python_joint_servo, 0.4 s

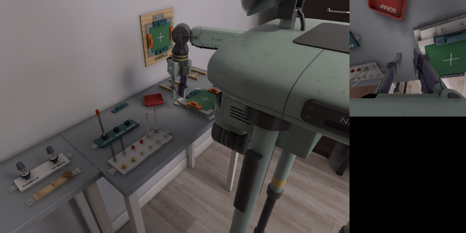R joints 88 110 -70 120 -59 92 51, 580 -119 88, 2 10 -99, -23 -97 -10, 28. Torso joints 608. Base. Camera -14 483 567, 58 -57 -58, -71 -70 -3
arm.servo_j([1.534, 1.914, -1.227, 2.094, -1.032, 1.599, 0.883])
arm.gripper.move(0.028)
torso.move(0.608)
base.move(0.000, 0.000, 0.000)

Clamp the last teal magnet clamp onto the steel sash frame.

arm.servo_j([1.358, 1.911, -1.261, 2.009, -1.087, 1.560, 1.272])
torso.move(0.609)
